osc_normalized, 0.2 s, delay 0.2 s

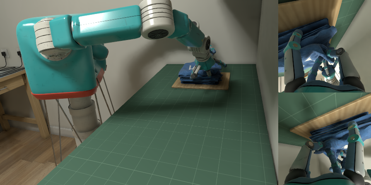R 609 3 77, 34 57 -74, -7 80 59, 0, tips 0 -8 121, 78 0 121, 0 6 121, -78 0 121. L 652 132 96, 17 -70 -70, 97 23 1, 0, tips 0 8 119, 75 0 122, 0 -6 119, -75 0 122. Base. Camera 305 -949 393, -2 93 -37, 99 -2 -11

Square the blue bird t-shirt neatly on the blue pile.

[0.000, 0.000, 0.000, 0.000, 0.000, 0.000, 1.00, 0.000, 0.000, 0.000, 0.000, 0.000, 0.000, 0.000, 0.000, 0.000, 0.000, 0.000, 0.000, 0.008, 0.011, -0.022, 0.007, 0.048, 0.044, 1.00, 0.000, 0.000, 0.000, 0.000, 0.000, 0.000, 0.000, 0.000, 0.000, 0.000, 0.000, 0.000, 0.000, 0.000, 0.000]
